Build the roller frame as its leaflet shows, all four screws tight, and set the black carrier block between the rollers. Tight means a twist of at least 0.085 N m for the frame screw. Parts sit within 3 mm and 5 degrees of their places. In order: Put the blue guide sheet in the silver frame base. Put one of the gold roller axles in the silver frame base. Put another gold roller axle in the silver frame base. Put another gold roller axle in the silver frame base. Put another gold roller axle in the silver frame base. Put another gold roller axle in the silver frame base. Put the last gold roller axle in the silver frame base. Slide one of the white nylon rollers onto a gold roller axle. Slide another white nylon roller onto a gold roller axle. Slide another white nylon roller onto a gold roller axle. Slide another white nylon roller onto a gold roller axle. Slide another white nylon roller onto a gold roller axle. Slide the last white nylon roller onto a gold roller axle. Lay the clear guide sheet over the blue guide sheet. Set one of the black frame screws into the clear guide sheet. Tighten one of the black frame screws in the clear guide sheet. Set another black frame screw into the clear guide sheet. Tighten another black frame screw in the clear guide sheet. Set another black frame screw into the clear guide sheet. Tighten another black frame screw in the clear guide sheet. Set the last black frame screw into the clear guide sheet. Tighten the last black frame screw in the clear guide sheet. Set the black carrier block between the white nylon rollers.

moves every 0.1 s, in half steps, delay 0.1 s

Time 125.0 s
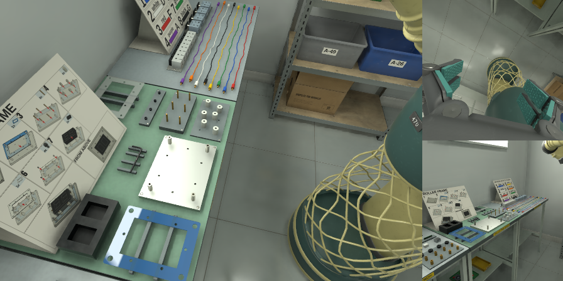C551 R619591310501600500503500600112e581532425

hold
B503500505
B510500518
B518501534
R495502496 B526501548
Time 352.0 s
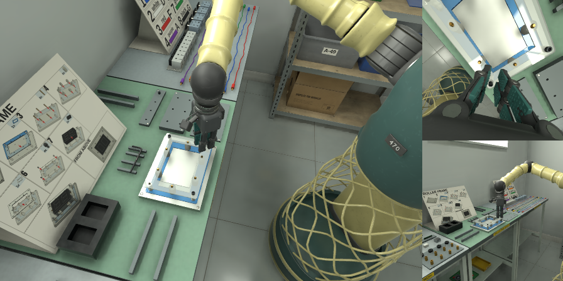C551 R504661376501600500452500588013e535569488

hold
R500500500500514500500
R499500502500538500500
R499500506500564500500
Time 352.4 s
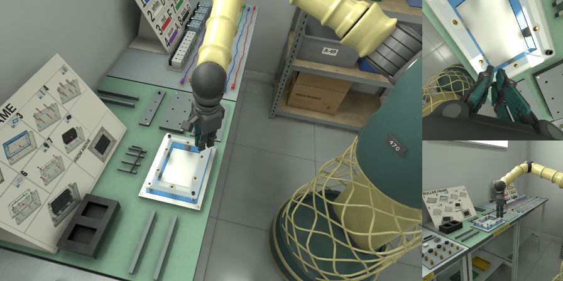C551 R504661376501600500453500588008e535569488

R500500509500586500500
R500500509500598500500
R503500508500602500500
R505500509503600499500e505494504
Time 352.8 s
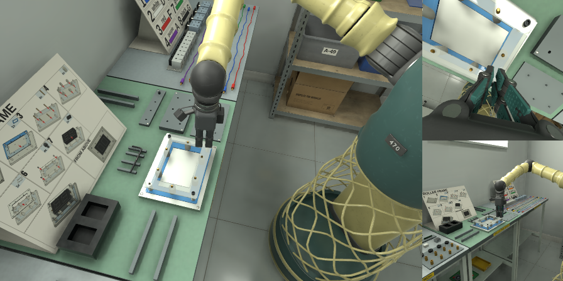C551 R503661379501600499522500597008e536567489

R508500508501598498500
R508500506500600500500
R509500504500598500500
R510500502501596498500
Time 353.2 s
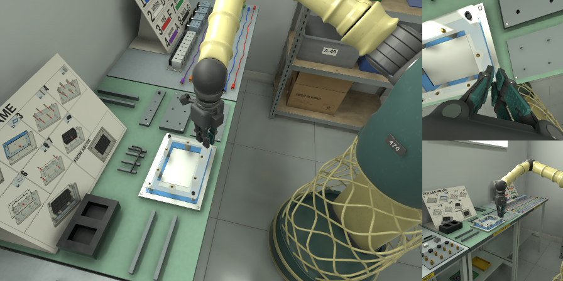C551 R505661380501600499578500562008e537565490

R511500500501598498500
R512500498500598500500e502488494
R511500496502598501500e500492496
R509500493501598498500e500488491
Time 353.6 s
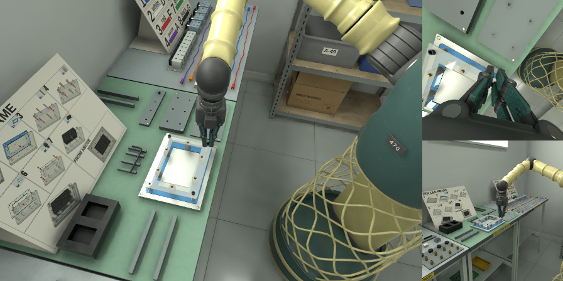C551 R507661381500600500600499492008e539562490

R509500493501598498500e500482489
R508500492500598500500
R507500490500596500500
R505500489500596500500
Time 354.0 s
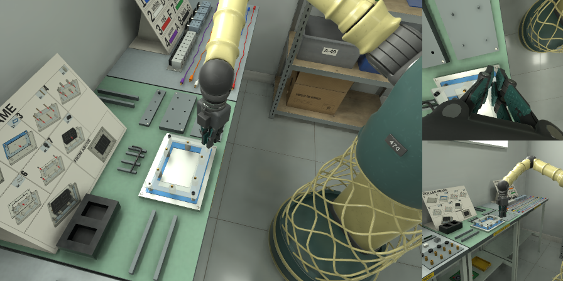C551 R509661380501600500567500426008e539559488

R503500488500598500500
R501500487500600500500e498482484
R498500488500600500500e498482484
R496498489500600500500e499478478
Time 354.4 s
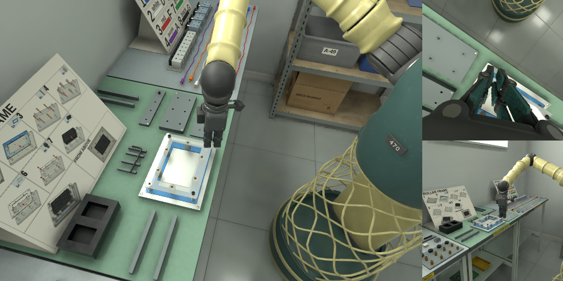C551 R509661377501600500488500401008e538553483

R496500489502600501500e499476478
R493500491502602501500
R492500492500602500500
R492498494501602503500
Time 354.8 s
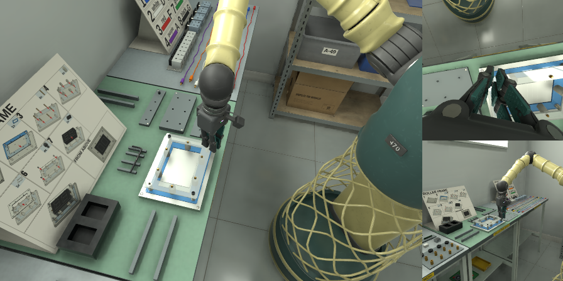C551 R508661375502600500422501438008e538547478

R493498497502590501500
R492498499502574501500
R496498500502548501500e501490492
R498498499500520500500
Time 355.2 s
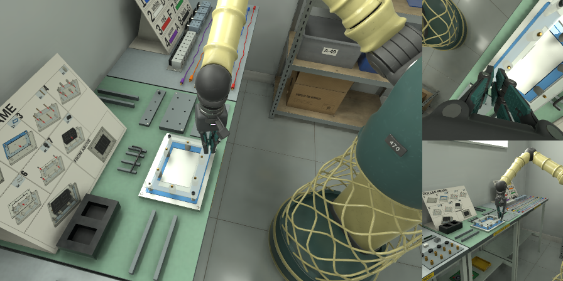C551 R506661375501600500400501495008e539543474

hold
hold
R500498500502500501515
R500498500502500501510
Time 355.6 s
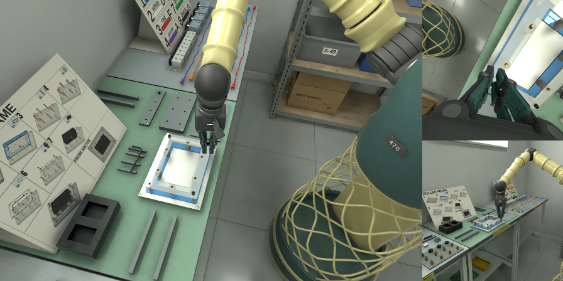C551 R506661375501600500400501500008e539543474

hold
hold
R503500499500494500500
R504500500500470500500
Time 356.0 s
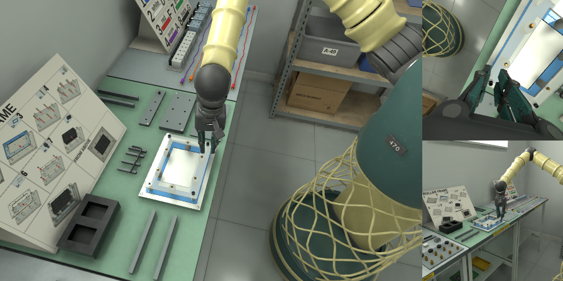C551 R506660375501600500400501500018e539543474

R506500501500444500500
R508500501498420499500
R509500504498406499500
R508500506500400500500
